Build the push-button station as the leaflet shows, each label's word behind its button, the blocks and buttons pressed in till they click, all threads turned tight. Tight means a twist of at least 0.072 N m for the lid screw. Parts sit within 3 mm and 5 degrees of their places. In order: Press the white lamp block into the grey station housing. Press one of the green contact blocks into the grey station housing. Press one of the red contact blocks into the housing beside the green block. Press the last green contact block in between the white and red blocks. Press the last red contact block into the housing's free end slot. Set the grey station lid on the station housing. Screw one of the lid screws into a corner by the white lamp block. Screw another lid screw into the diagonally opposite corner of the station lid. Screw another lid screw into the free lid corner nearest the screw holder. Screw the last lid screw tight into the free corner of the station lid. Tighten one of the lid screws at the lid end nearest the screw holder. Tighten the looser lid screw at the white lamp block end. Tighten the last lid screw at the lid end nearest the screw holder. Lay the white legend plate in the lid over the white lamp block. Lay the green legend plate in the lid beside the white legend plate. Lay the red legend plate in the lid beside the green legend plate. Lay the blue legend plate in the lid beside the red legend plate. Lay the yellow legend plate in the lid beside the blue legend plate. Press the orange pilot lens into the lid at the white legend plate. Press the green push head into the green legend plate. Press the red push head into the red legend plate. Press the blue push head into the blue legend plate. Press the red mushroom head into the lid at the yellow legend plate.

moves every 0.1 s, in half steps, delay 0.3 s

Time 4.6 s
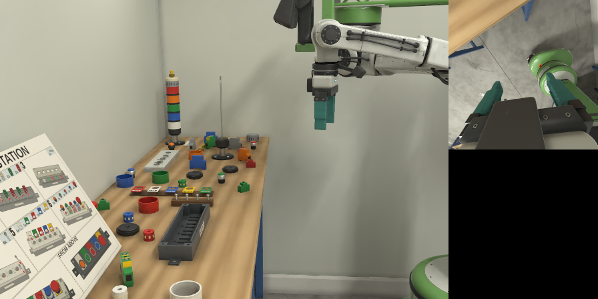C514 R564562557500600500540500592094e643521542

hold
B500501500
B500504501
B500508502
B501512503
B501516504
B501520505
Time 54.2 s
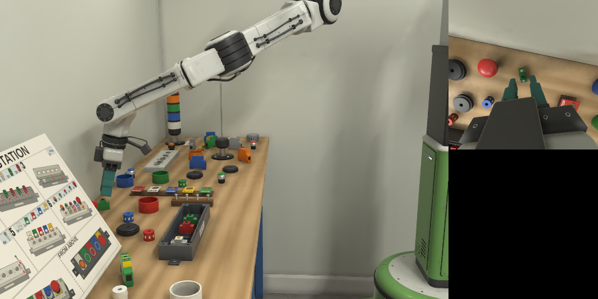C514 R415608559477597494475500597029e501515550

R498508500
R500504500
hold
hold
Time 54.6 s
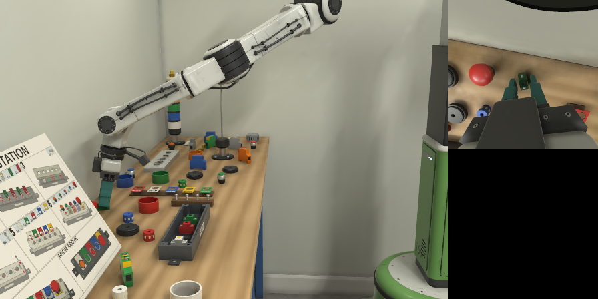C514 R413613558476597494475499597029e500518553

R500498500500500500471
hold
hold
hold
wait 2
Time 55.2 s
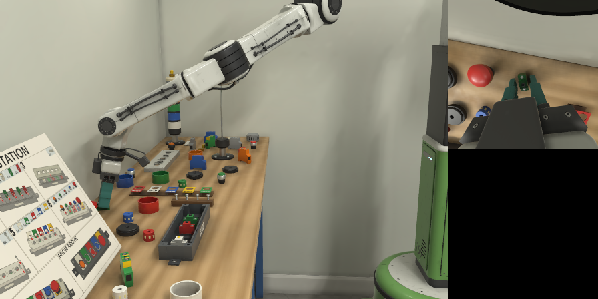C514 R413613558476597494475499597019e500519553

hold
hold
R500480500e496480492
R500456500
R502432498500502500500
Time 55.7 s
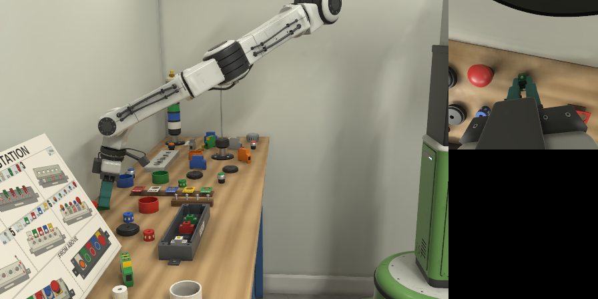C514 R413613558476597494475499597015e500519553

R510422492500504498500
R533422467500506498500
R561436443500510500500e564454421
R576456424500512500500e580464420
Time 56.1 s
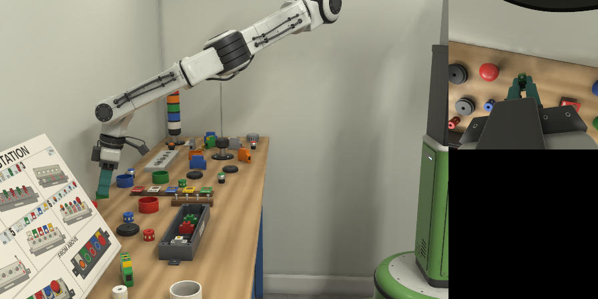C514 R415598557476597495478500597015e502509546

R584474420500514498500e587478430
R586486418502516498500e591490440
R586492416502518500500e593494448
R586496416500518500500
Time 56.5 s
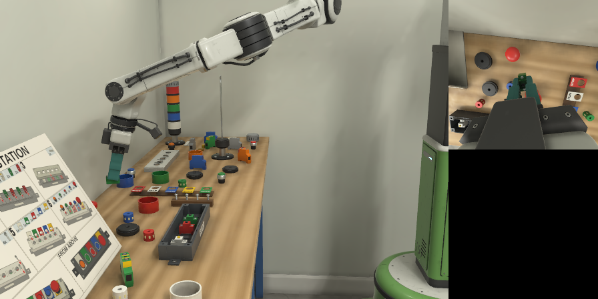C514 R429590543476597496485500599015e518502530

R586500418500518500500
R586504418500516500500
R586506418500516500500e584506478
R584514418500514500500e578510486
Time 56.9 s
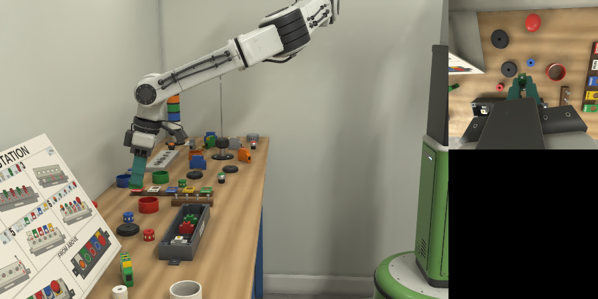C514 R450589522475597500500500600015e538501520

R582522420500512500500e570516493
R573538430500508498500
R555550445
R531560471500502500500
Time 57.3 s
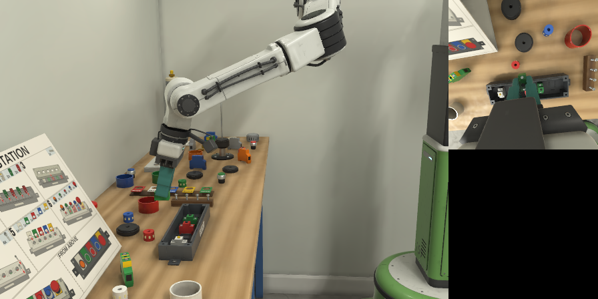C514 R466592507475597503509500600015e556504516

R512560490
R502548500
R500530500
R500514500
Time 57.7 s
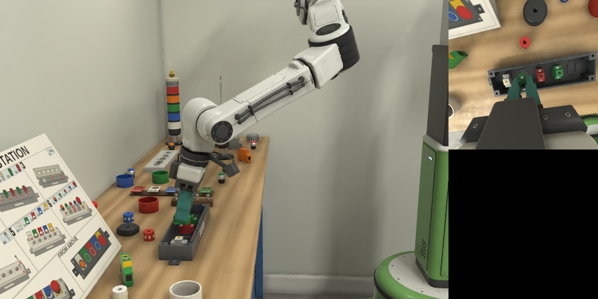C514 R473604499476597504512499599015e560513518

R500504500
hold
hold
hold
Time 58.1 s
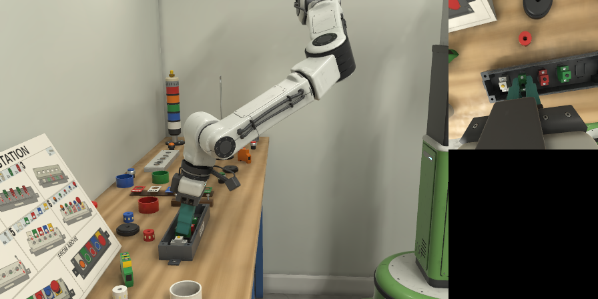C514 R473609499476597503512500599015e559516520

hold
R500506500
R500514500
R498514500
R498510500498500500500
hold
R498506500
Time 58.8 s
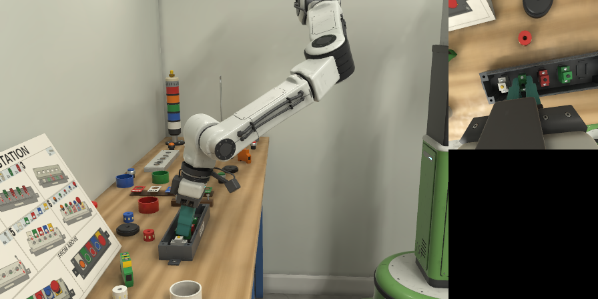C514 R473611499476597503512499599015e558517520

Re496496498
hold
hold
hold
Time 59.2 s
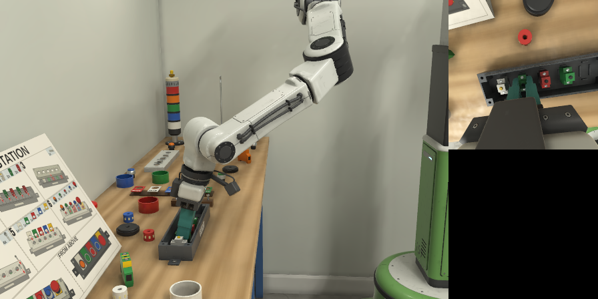C514 R473611499476597503512500599015e558517520

R498510500
R498518500
R498524502
R498530502
R498532500
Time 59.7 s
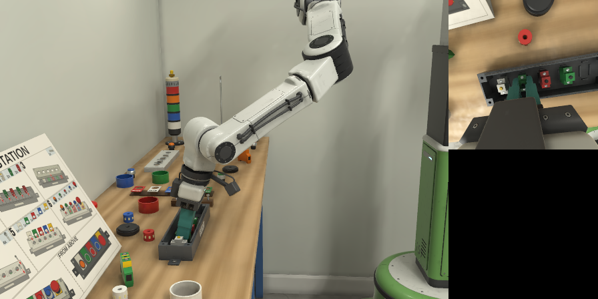C514 R473611499476597503512500599015e557517520

hold
hold
R498520502
R498508502
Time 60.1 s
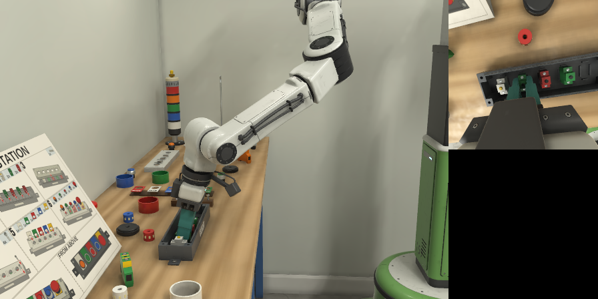C514 R474612499475597503512500599015e557517520

R498502500
R498496500
hold
hold
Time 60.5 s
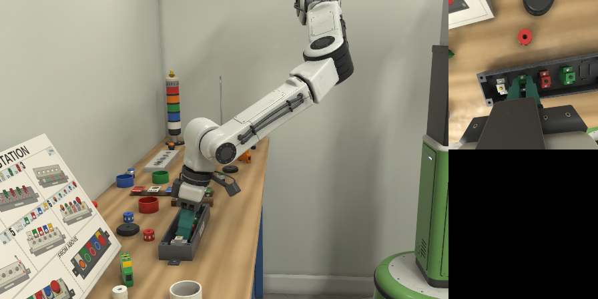C514 R474612499476597503512500599015e558517520

hold
R498496500500500500511
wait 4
R500498500
hold
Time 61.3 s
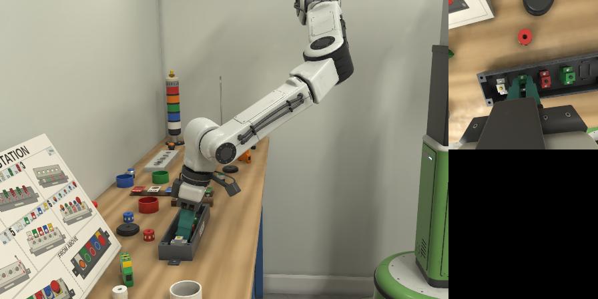C514 R473611499475597503512500599022e558517520

hold
R500482500
R500464500
R500448500e512462486
R502436500e514456484
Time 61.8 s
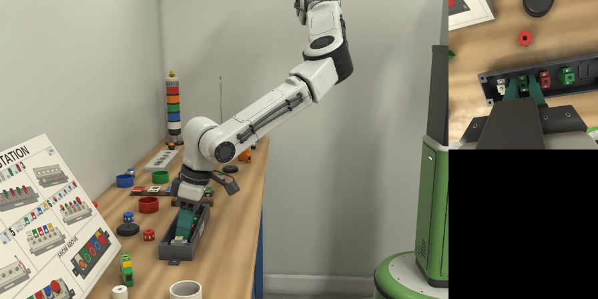C514 R473610499476597503512500599026e558516520

R502422500e518450484
R500414500e516446484
R500416500
R500424500
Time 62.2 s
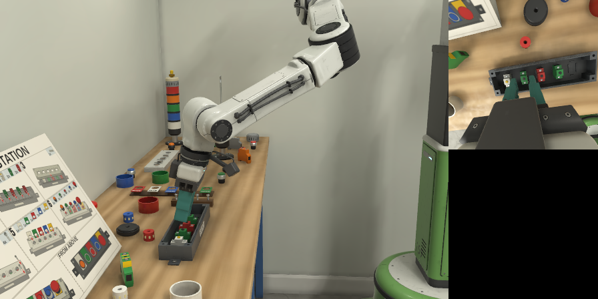C514 R473594499475597503512500599026e561507516

R500438502
R500450502
R500464500
R500476500e502482498
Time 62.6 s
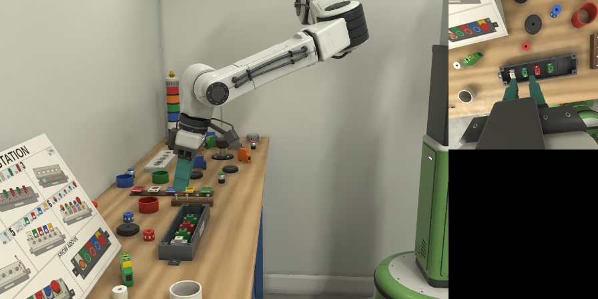C514 R473580499476597503512500599026e564497514

R500488500e498486498
hold
hold
hold
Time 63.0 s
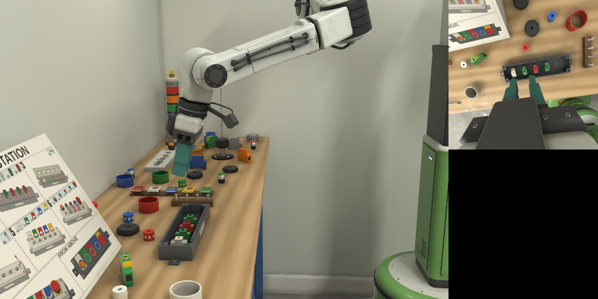C514 R473574499476597503512500599026e565493513

hold
R500500498498502500500
R498502496492504500500
R496502494488508502500
R494504492484510504500
R490504488480514504500
R486502486474518505500
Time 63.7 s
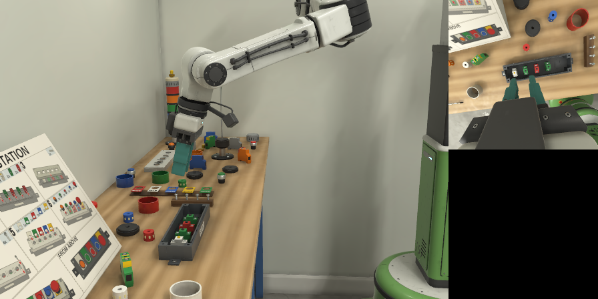C514 R473574498475597499515505599026e565492513

R484498486470522507500
R480496488468526511500
R474492491466530513500
R468488497462534513500
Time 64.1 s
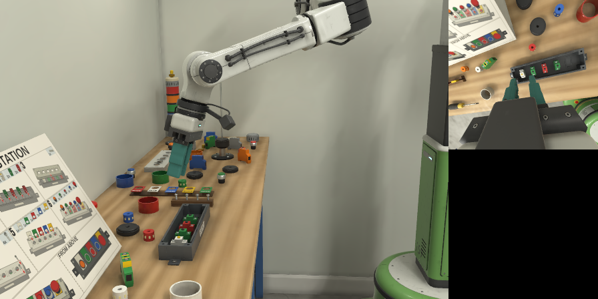C514 R470575496471595487525521595026e564490513

R464482503460538515500
R458476513460542517500
R456472523460546517500e500490500
R455470537460552519500e502482498
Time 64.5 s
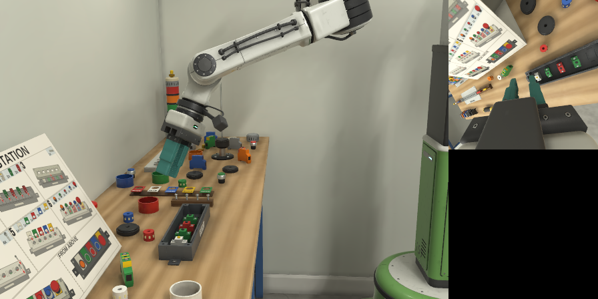C514 R463573495455584470545551574026e565488513

R453466553462558521500e502482498
R453464569464560521500e500486500
R456458585466562523500e500486500
R460458603469566525500e504496500
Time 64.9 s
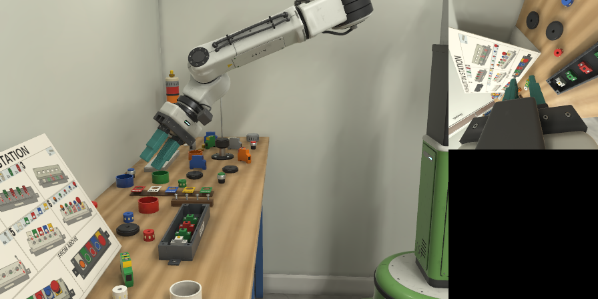C514 R454567501435569469556572540026e565485513

R466456617473568527500e504500500
R475448627477568527500
R487450634477568527500
R499450634477568527500
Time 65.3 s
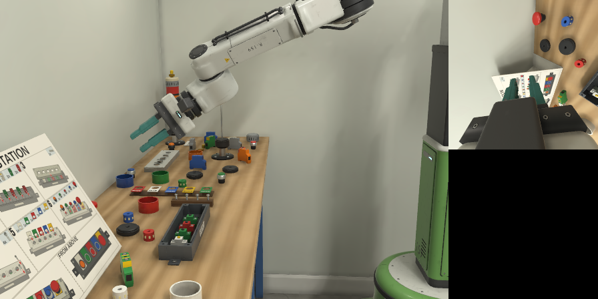C514 R445558521414550491550586494026e565483513

R515460632479568524500
R527466625478566520500
R538474615476562519500
R546482603476560519500e502504500
